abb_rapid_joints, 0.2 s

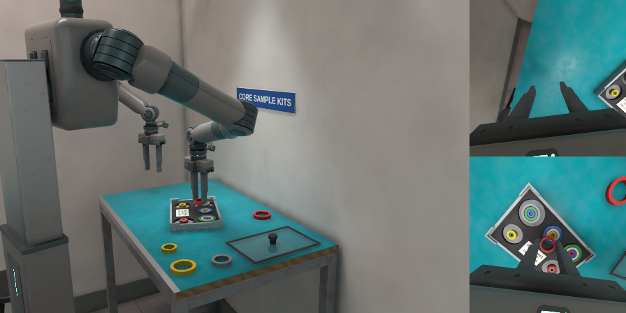R joints 64 9 -101 87 -116 75 -100, 522 38 77, 0 -1 -100, 6 -100 1, 42. L joints 85 57 -124 98 81 -53 60, 542 421 129, 0 0 -100, 26 -97 0, 64. Torso joints 918. Camera -435 -1243 612, 65 73 -22, 74 -67 -1
T_ROB_R: MoveAbsJ [63.9,9.4,-100.7,86.9,-116.0,75.2,-100.0], vmax, fine, tool0;
T_ROB_R: g_MoveTo 42.3;
T_ROB_L: MoveAbsJ [85.3,57.1,-123.5,97.8,80.7,-53.2,59.5], vmax, fine, tool0;
T_ROB_L: g_MoveTo 64.2;
Set_torso [918.3];

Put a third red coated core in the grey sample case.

T_ROB_R: MoveAbsJ [63.0,0.6,-100.3,79.4,-115.8,75.7,-98.7], vmax, fine, tool0;
T_ROB_R: g_MoveTo 31.0;
